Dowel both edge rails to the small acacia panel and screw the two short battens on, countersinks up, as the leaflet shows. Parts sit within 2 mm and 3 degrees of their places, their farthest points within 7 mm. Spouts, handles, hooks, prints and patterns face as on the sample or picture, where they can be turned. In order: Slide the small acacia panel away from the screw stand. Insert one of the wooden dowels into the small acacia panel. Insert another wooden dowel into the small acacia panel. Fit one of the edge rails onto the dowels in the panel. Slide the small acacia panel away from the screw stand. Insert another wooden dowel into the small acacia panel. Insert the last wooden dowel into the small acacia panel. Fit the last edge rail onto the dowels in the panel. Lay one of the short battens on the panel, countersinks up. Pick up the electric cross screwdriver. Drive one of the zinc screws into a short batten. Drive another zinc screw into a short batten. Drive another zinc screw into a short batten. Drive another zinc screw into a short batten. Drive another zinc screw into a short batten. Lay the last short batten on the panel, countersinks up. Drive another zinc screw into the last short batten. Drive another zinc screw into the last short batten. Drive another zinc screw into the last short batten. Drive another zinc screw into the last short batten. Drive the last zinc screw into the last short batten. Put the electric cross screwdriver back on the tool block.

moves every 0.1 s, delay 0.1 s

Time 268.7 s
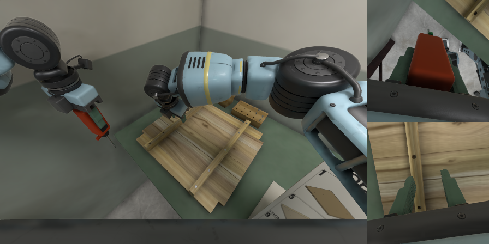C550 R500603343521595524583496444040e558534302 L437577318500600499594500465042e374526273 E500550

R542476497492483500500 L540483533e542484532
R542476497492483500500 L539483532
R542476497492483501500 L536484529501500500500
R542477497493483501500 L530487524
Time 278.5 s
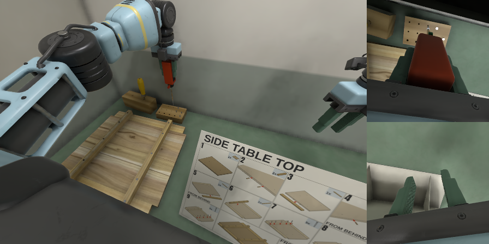C546 R599569306500600500600500496040e625524234 L491571395503600508593500462042e450528325 E522546

hold
hold
hold
hold
L498498499
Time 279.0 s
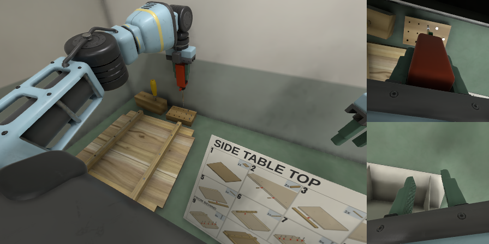C545 R603569300500600500600500490040e625524227 L500572395504600508590500457042e455528327 E525545

L487496493
L476494487499500500500
L466493482
L460492478498500500500
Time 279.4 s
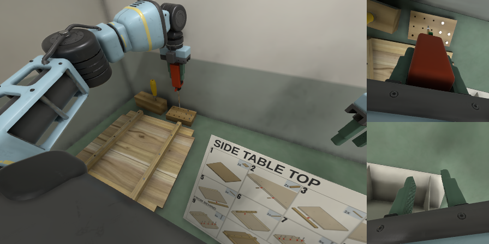C545 R603569300500600500600500490040e625524227 L493570391503600507590500457042e445527329 E525545

L456492475498500501500
L455493474e445496490
L455494475498500501500e448498486
L455495475e452502485
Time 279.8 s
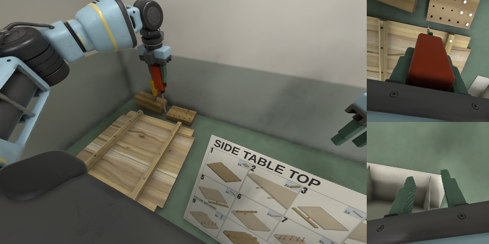C545 R603569300500600500600500490040e625524227 L474568381503600506590500457042e419526327 E525545

L455497475e453504482
L456497475498500500500e456505480
L455498474e460505479
L455496475498501501500
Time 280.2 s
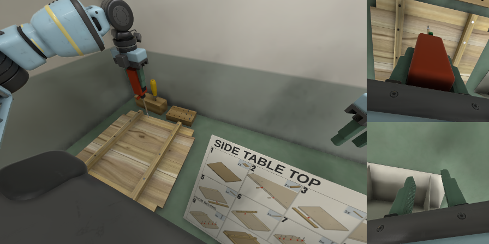C545 R603569300500600500600500490040e625524227 L455566370502600503590499457042e399528319 E525545

L455497475
L456496475499500501500
L456495475498500501500
L456494475
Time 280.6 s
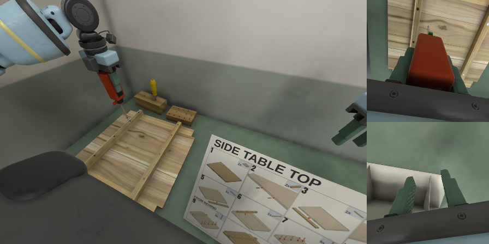C545 R602569300500600500600500490040e625524227 L435565360501600502590500457042e382531308 E525545

L462500479
L474511486499500501500
L486514493
L495507497499500500500
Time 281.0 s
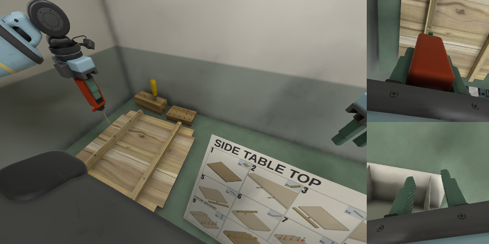C545 R603569300500600500600500490040e625524227 L421568352500600500590500457042e372536298 E525545

hold
hold
hold
L502506497
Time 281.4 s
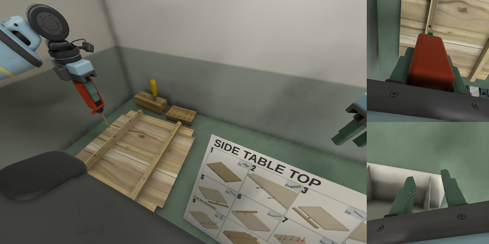C545 R603569300500600500600500490040e625524227 L420569351500600500590500457042e371537297 E525545

L504513494
L503513495
L501511498501500500500
L500510499
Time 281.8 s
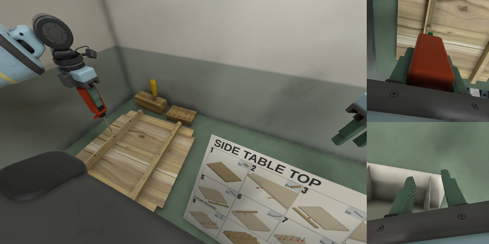C545 R602569300500600500600500490040e625524227 L421574350500600500590500457042e370539295 E525545

L500510500
L500510500
L500510500
L500508500
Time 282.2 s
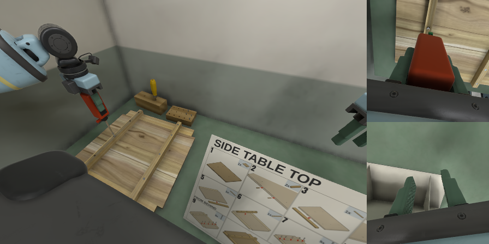C545 R602569300500600500600500490040e625524227 L421579350500600500590500456042e369540294 E525545

L500506500
L500505500
L500505500
L499506500
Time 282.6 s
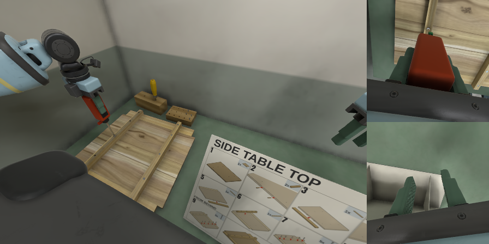C545 R602569300500600500600500490040e625524227 L421581350500600501590500456042e369540294 E525545

hold
hold
hold
L500506500
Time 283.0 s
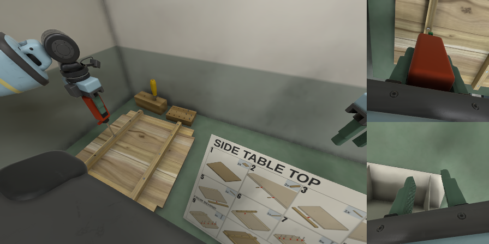C545 R602569300500600500600500490040e625524227 L421581350500600501590500457042e369540294 E525545

hold
hold
hold
L499505501500500500500
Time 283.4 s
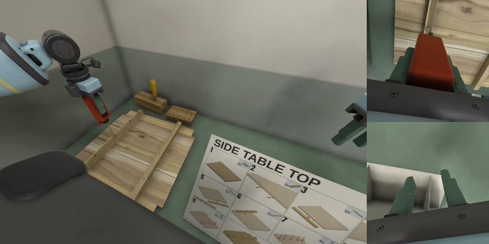C545 R602569300500600500600500490040e625524227 L421581350500600501590500457042e369540294 E525545

hold
hold
hold
hold
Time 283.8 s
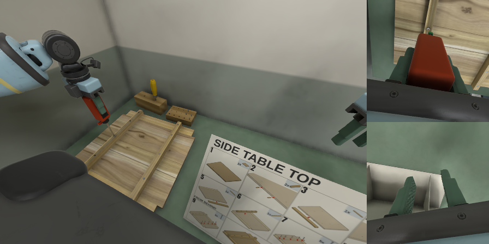C545 R602569300500600500600500490040e625524227 L421581350500600500590500457042e369540294 E525545

hold
hold
hold
hold
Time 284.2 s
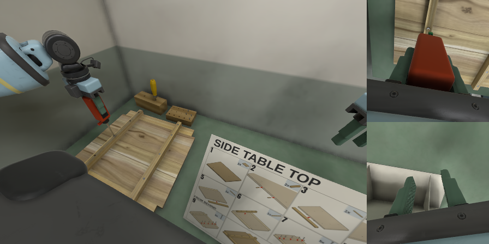C545 R602569300500600500600500490040e625524227 L421581350500600500590500457042e369540294 E525545

L500507501
L500509501
hold
L499510501
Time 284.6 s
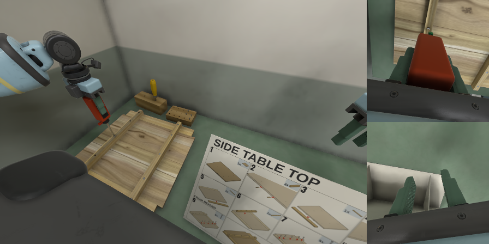C545 R602569300500600500600500490040e625524228 L421582350500600500590500457042e369540295 E525545

hold
hold
L499510501
hold
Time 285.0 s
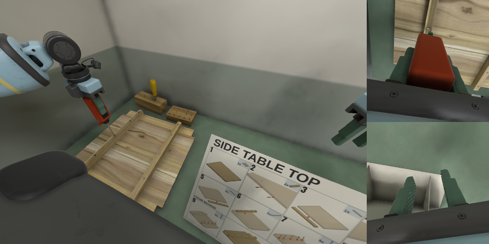C545 R602569300500600500600500490040e625524228 L421582350500600500590500457042e369541295 E525545

hold
L499510501
hold
hold
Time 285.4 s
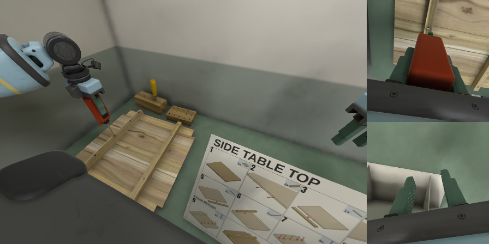C545 R602569300500600500600500490040e625524228 L421582350500600500591500457042e369541294 E525545

L500510501
hold
hold
L499510501
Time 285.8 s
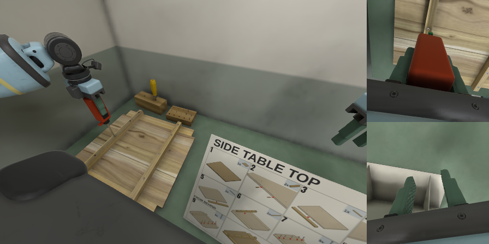C545 R602569300500600500600500490040e625524228 L421583350500600500591500458042e369541294 E525545

L499510501
L499510501
L499511501
hold
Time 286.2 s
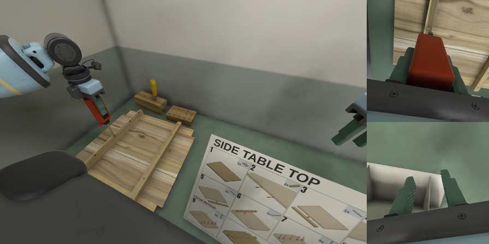C545 R602569300500600500600500490040e625524228 L421583350500600500591500458042e368541294 E525545

hold
hold
hold
hold
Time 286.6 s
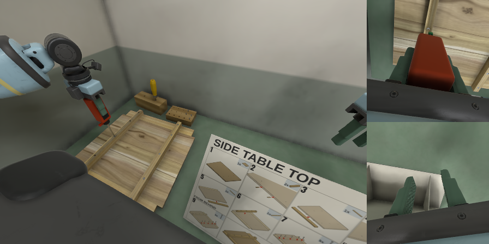C545 R602569300500600500600500490040e625524228 L421583350500600500591500458042e368541294 E525545

hold
L500501501
L501492502
L509482505
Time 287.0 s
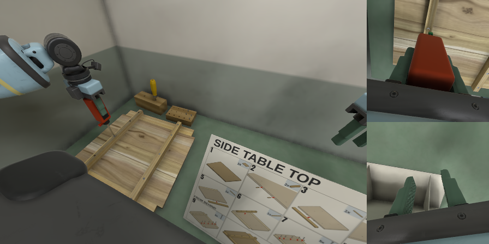C545 R602569300500600500600500490040e625524227 L421583350500600500590500457042e369541294 E525545

L520476510e515487518
L534483516e524484527
L544492522e531484533
L547497525e535487534
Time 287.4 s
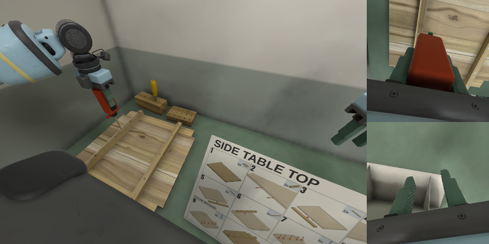C545 R603569300500600500600500490040e625524227 L432576355500600500590500457042e375537302 E525545

L548496525e539485532
L548497524
L548496524
L549497524
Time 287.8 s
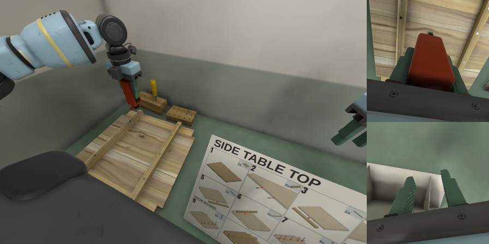C545 R603569300500600500600500490040e625524227 L453575366500600500590500457042e392530316 E525545

L549497524
L548496524
L548496524
L548497524e558495513
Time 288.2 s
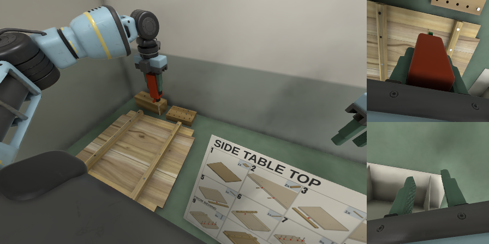C545 R603569300500600500600500490040e625524227 L475573376500600500590500457042e413528325 E525545

L547497524e562495508
L540497521
L533498518
L529498516
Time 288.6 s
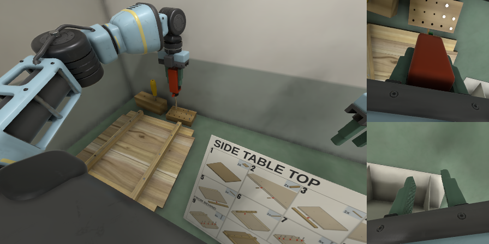C545 R603569300500600500600500490040e625524227 L494573386500600500590500457042e439527329 E525545

L524505513
L519514510
L511513507
hold
